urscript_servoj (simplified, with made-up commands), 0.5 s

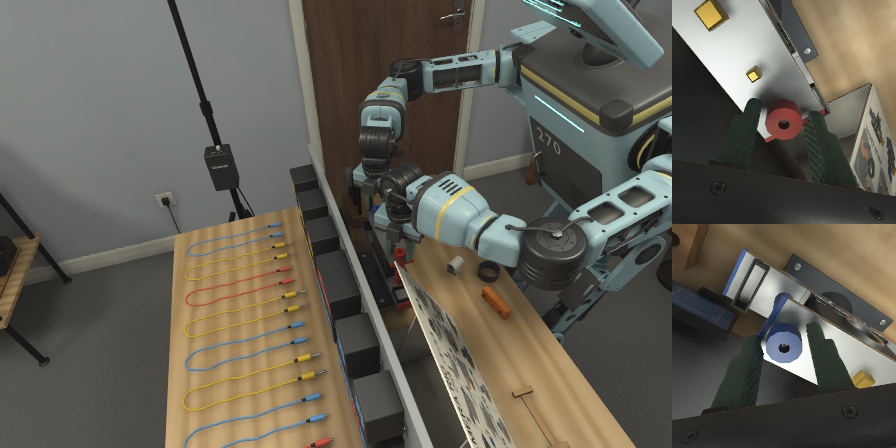R joints 105 25 -88 87 -95 89 -163, 535 -113 181, 0 0 -100, -70 72 0, 37. L joints 103 17 -85 82 81 -91 109, 536 57 180, 1 0 -100, -71 71 -1, 37. Torso joints 451. Base. Camera 790 719 937, -12 -73 -68, -96 25 -9
right: servoj([1.8401, 0.4439, -1.5387, 1.5125, -1.6612, 1.5521, -2.8456])
right: rq_move(169)
left: servoj([1.8031, 0.2998, -1.4869, 1.4303, 1.4212, -1.5872, 1.9058])
left: rq_move(169)
set_torso([0.451])
set_base([0.000, 0.000, 0.0000])

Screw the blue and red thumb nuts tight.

right: servoj([1.8370, 0.4437, -1.5373, 1.5133, -1.6646, 1.5531, -2.1019])
right: rq_move(199)
left: servoj([1.8102, 0.2997, -1.4996, 1.4275, 1.4325, -1.5779, 1.1596])
left: rq_move(199)
